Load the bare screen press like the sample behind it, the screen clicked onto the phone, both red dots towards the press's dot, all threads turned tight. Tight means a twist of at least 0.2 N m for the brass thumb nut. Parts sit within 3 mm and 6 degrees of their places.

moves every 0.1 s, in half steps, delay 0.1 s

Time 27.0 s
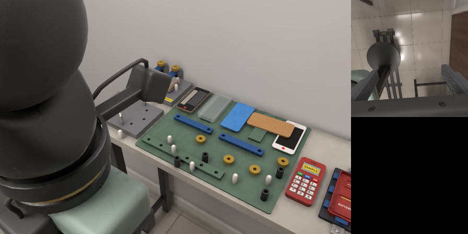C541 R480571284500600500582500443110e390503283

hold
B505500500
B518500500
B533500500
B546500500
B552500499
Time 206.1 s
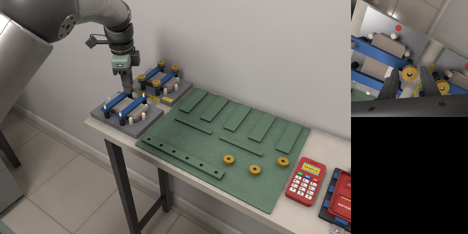C541 R459633440500600500493500600036e451538357

R502500499500382500500e535528487
R501500502500392500464
R500502500500432500500
hold
R500500500
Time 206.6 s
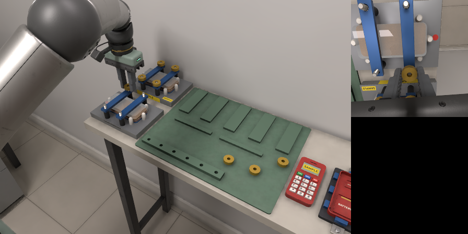C541 R459633440500600500414500551025e459544354

hold
hold
R500500500500550500500
R500500500500600500500
R500500500500616500500
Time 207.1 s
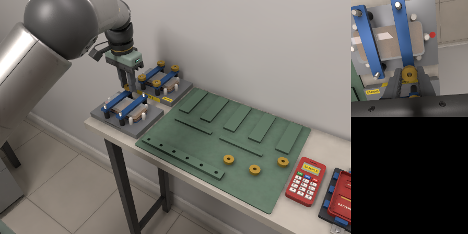C541 R459633440500600500429500571025e458543355

R500500500500616500500
R500500500500618500500e471478511
R500500500499618498500
R500500500499618498500
R500500500500618500500
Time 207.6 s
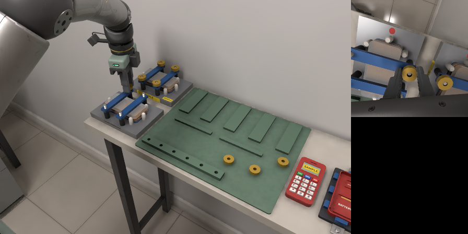C541 R459633440500600500532500595024e449537358

R500500500500618500500
R500500500500618500500
R500500500500618500500e472490512
R500500500500616500500
R500500500500618500500
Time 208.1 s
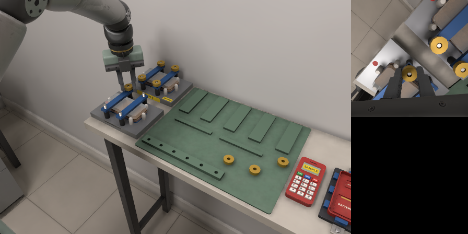C541 R459633440500600500599500512024e440532362

R500500500500618500500
R500500500500618500500
R500500500500618500500
R500500500500618500500
R500500500500618500500
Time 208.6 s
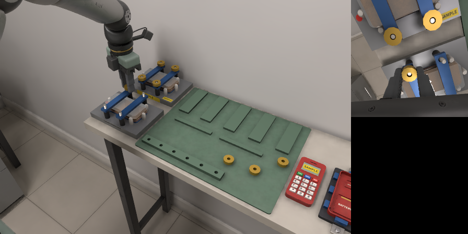C541 R459633440500600500554500416024e431530366

R500500500500618500500e476498512
R502500499500616500500
R502500499500618500500
R502500499500618500500
R502500499500618500500
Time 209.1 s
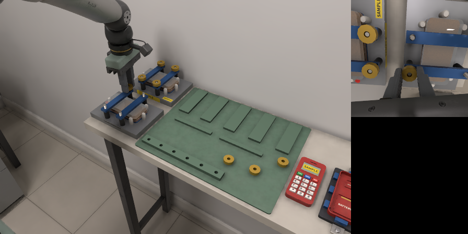C541 R459633440500600500447500415024e423529370

R502500499500618500500
R502500499500618500500
R502500499500618500500
R502500499500618500500
R502500499500608500512e462510522
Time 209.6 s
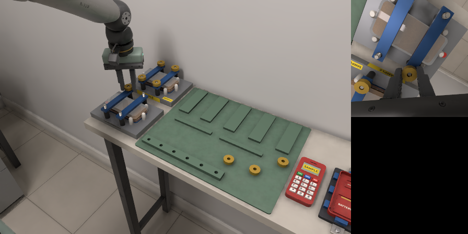C541 R459633440500600501401500511024e414530374

R500500500499568498500
hold
R500500500
R500500500500492500500
R500500500500450500500
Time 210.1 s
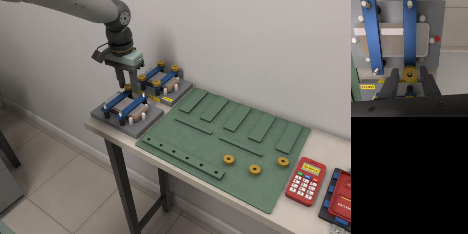C541 R459633440500600500413500549036e409532377

R500500500500406500500
R499500498500386500500
R499500498498382501500
R500500500498382501500
R501500502500382500500
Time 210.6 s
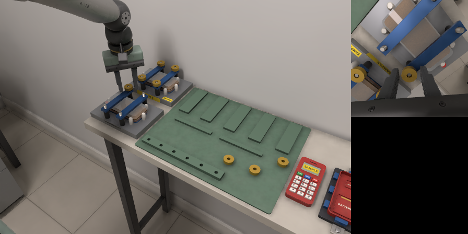C541 R459633439500600500408500460036e415530374

R500500500500382500500
R500500500500382500500
R500500500500382500500
R500500500498382501500
R500500500498384501500
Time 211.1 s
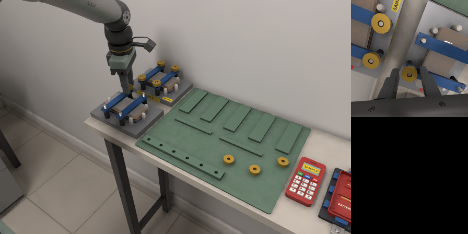C541 R459633440500600500496500400036e423529370

R500500500500384500500
R500500500500382500500
R500500500500382500500
R500502500498382501500e539508482
R500500500498382501500
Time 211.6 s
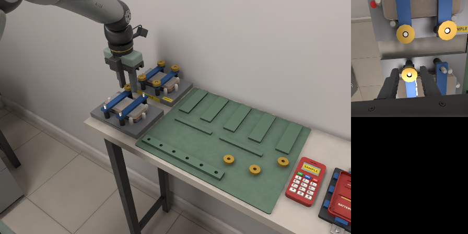C541 R459633440500600500588500453036e431530366

R502500499500382500500
R499500498500384500500
R500500500500384500500
R501500502500382500500
R500500500500382500500
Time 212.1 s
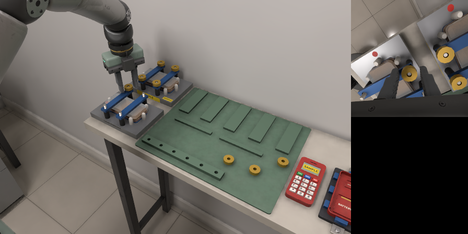C541 R459633440500600500581500559036e440532362

R500502500500384500500
R500500500500382500500
R500500500500382500500
R500500500500382500500e538524485
R500502500500382500500
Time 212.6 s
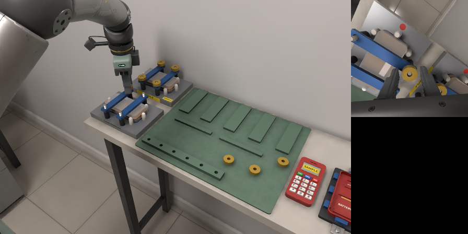C541 R459633440500600500481500598036e449536358

R500500500500384500500
R500500500500392500464
R500500500500432500500
R500500500500476500500
hold
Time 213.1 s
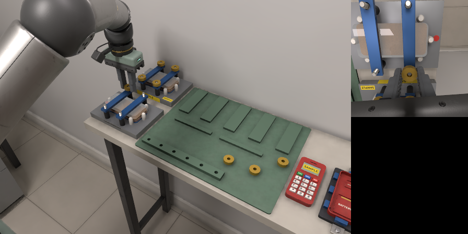C541 R459633440500600500413500550025e457542355

hold
hold
R500500500500550500500
R500500500500600500500
R500500500500616500500
R500500500500618500500
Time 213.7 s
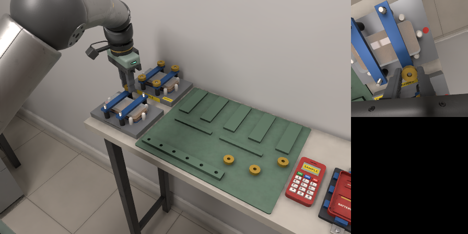C541 R459633440500600500446500584025e454540356

R500500500500618500500e471482511
R500500500500618500500
R500500500500618500500
R500500500500618500500
R500500500500618500500
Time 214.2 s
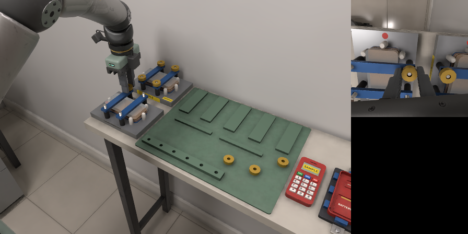C541 R459633440500600500553500585025e445535360

R500500500500618500500
R500500500500616500500
R500500500500616500500
R500500500500618500500
R500500500500618500500
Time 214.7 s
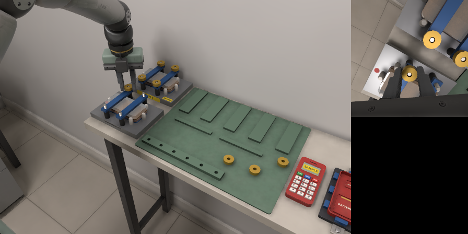C541 R459633440500600500599500490025e436531364

R500500500500618500500e476496515
R500500500500618500500
R500500500500618500500
R500500500500618500500
R500500500500618500500
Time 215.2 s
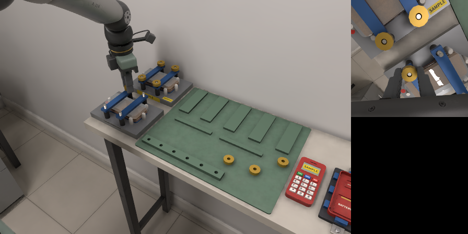C541 R459633440500600500534500406025e428529368

R502500499500618500500
R502500499500618500500
R502500499500618500500
R502500499500618500500
R502500499500616500500
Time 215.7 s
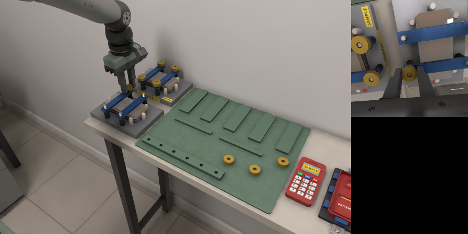C541 R459633440500600500430500429025e419529372

R502500499500618500500
R502500499500618500500
R502500499498618501500e474508516
R502500499498610501511
R500500500499568498500
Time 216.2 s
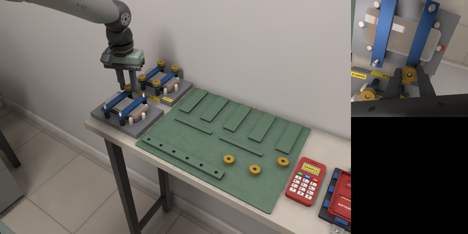C541 R459633440499600500405499532028e411531376

hold
R500500500500502500500
R502500499500492500500
R500500500500450500500
R497500500500404500500
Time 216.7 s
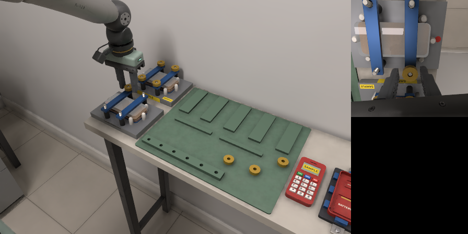C541 R459633440500600500410500543036e409532378

R500500500500386500500
R500500500500382500500
R500500500500382500500
R500500500500382500500
R500500500498382501500
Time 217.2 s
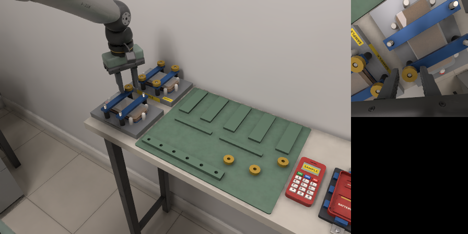C541 R459633440500600500419500441036e416530373

R500500500498382501500
R500500500500382500500
R500500500500382500500
R500500500500384500500
R500500500500384500500
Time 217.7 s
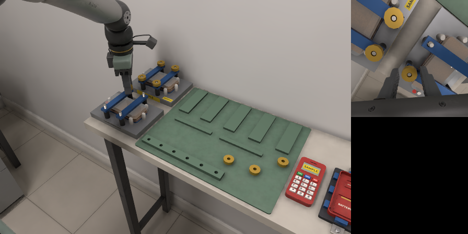C541 R459633440500600500519500402036e424529369

R500500500500382500500
R500502500498382501500
R500502500500382500500
R500500500500382500500
R500498500500382500500
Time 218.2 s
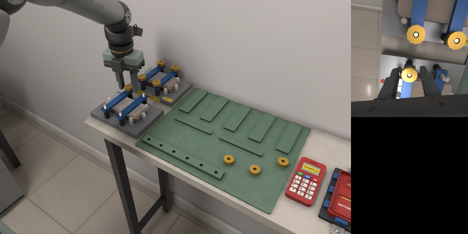C541 R459633440500600500597500474036e432530365

R500500500500384500500
R500500500500382500500
R500500500500382500500
R500500500500382500500
R499502498500382500500e537518483
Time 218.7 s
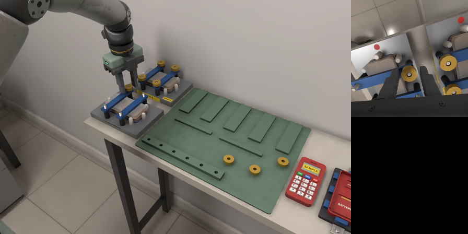C541 R459633440500600500565500576036e441533362

R500502500500382500500
R501500502500382500500
R500500500500384500500
R500500500500384500500
R500500500500382500500
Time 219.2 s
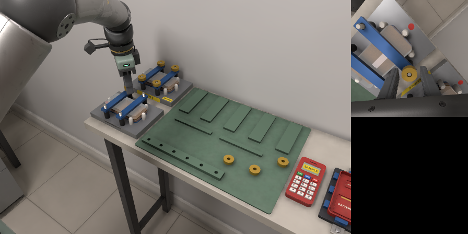C541 R459633440500600500460500592036e450538358

R500500500500390500464
R500500500500432500500
R500500500500478500500
hold
R500500500500500500500
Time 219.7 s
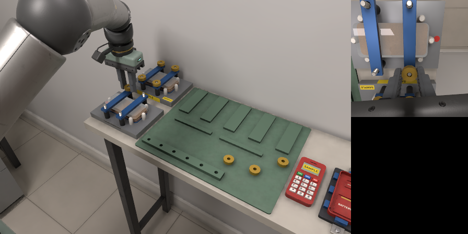C541 R459633440500600500413500550026e456542356

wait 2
R500500500500548500500
R500500500500598500500e480482507
R500500500500614500500
R500500500500614500500
R500500500500614500500
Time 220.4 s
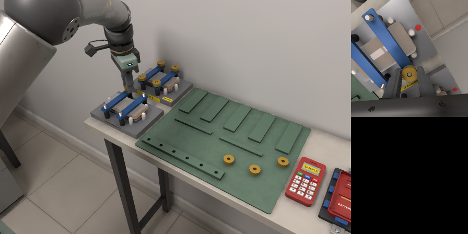C541 R459633440500600500465500594026e452538357

R500500500500614500500
R500500500500614500500
R500500500500614500500
R500500500500614500500
R500500500499614498500
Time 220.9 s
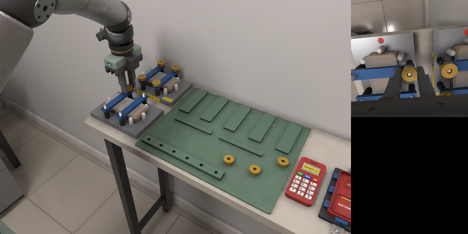C541 R459633440500600500566500575026e443533361

R500500500499614498500
R500500500500614500500
R500500500500614500500
R500500500500614500500e475496513
R500500500500614500500
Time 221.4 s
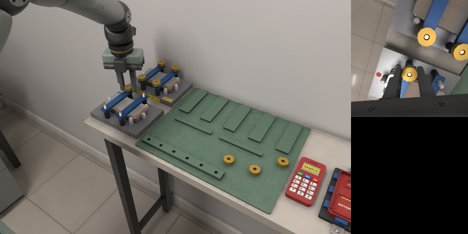C541 R459633440500600500597500476026e434530365

R500500500500614500500
R500500500500614500500
R500500500500616500500
R500500500500500500500
hold
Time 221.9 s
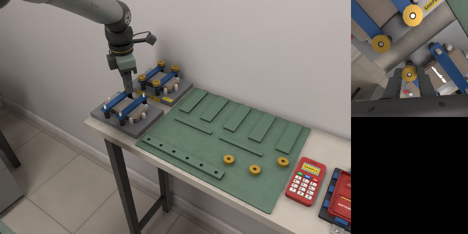C541 R459633440500600500536500407026e426529369

hold
hold
hold
R500500500500500500512
hold
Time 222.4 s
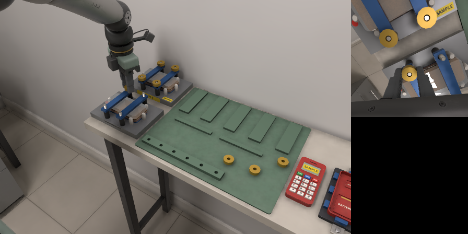C541 R459633440499600500555500416025e427530368

hold
R500490500
R500472500
R515468487500496500500
R538478463500488500500
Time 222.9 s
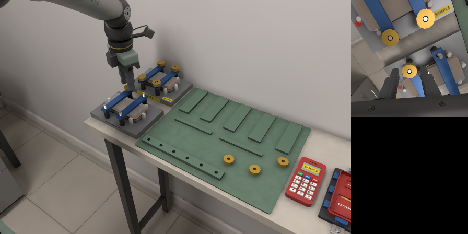C541 R459629439499600500555500417036e427529367

R562490442500482500500
R574500431500478500506
R580506426500476500500
R582510425500476500500
R581512423499476498500
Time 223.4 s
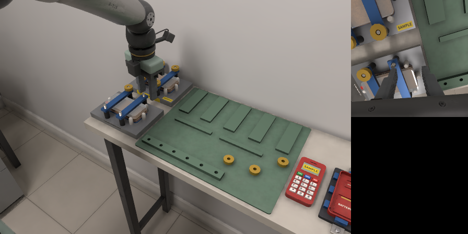C541 R478628422499600500570501429042e434525357

R582512425499476498500
R580512426500476500500
R579514425500476500500
R579514425500476500500
R580514426499476498500
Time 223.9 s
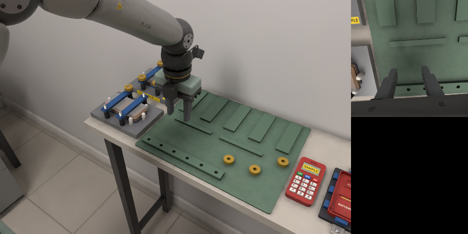C541 R500632401500600500585500447042e444526347

R582514425499476498500
R582516425500476500500
R577518429500476500500
R570520433500478500500
R556518448500484500500
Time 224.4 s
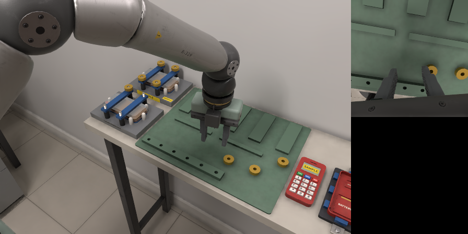C541 R522636382500600500595500468042e456532338

R537516466499490498500
R518510485499494498500
hold
hold
R498500501
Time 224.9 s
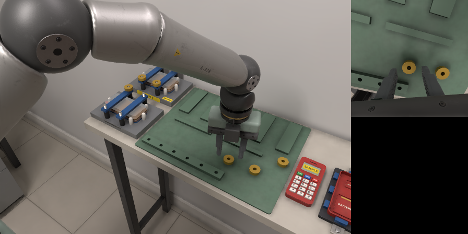C541 R529639375500600500597500474042e462536334

hold
hold
R500516500
R500530500
R499532498e514514495
R499524498e510510493
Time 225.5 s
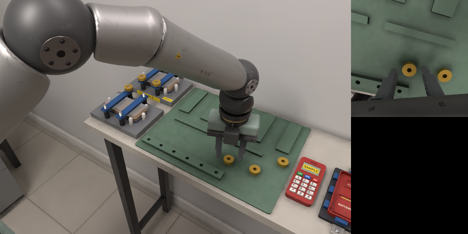C541 R529643375500600500597500474042e463537335

Re504504499
R500504503
hold
hold
R500500500502500499460
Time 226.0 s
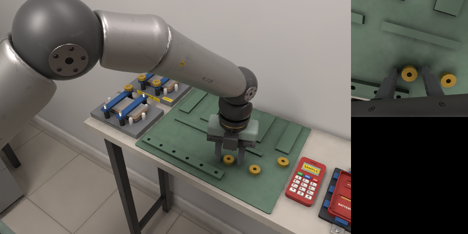C541 R529646375500600500597500474042e464539334

R500500500502500499460
R500500500500500500460
hold
hold
hold
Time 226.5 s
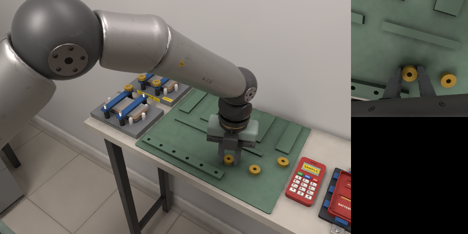C541 R529646375500600500597500474026e464538334

R500482500
R494462502500498500500
R469446515500488500500
R442442529500478500500
R420452539500470500500
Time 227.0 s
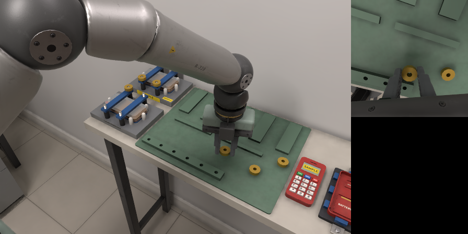C541 R524637377501600500598500480026e461534333

R409466545498464501500
R403476546498462501500
R401480548500462500500
R403484546501464502500
R404488548500464503500
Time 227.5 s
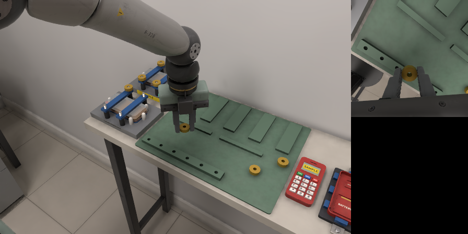C541 R499629389501600500599499514026e447522334

R403492549500462500500
R400492549500462500500
R401494548500462500500
R404498548500464500500
R409500545500466503500
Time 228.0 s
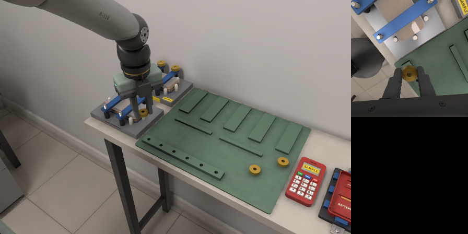C541 R472627403501600500587499548026e436517337

R422504538500470503500
R450510526500480500500
R475514513500490500500
R492510503
hold
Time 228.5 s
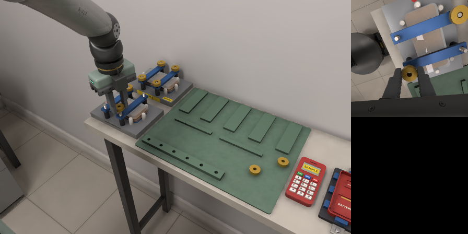C541 R457629410500600500576500565026e432516341

hold
R500498500
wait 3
R500504500
R500510500
R500514500
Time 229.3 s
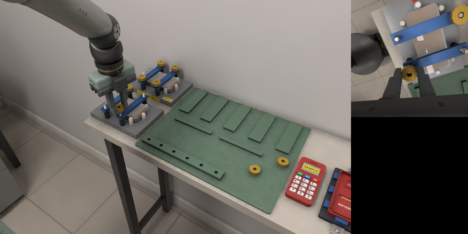C541 R457630410500600500576500564026e433516342

R500516500500508500500
R500512500500548500500
R500504500500592500500
R500502500500614500500
R500502500500618500500
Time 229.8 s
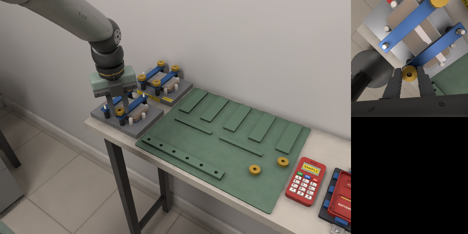C541 R457632410500600500597500523026e431517344

R500502500500618500500e478498513
R500502500500618500500
R500502500500618500500
R500502500500616500500
R500502500500616500500
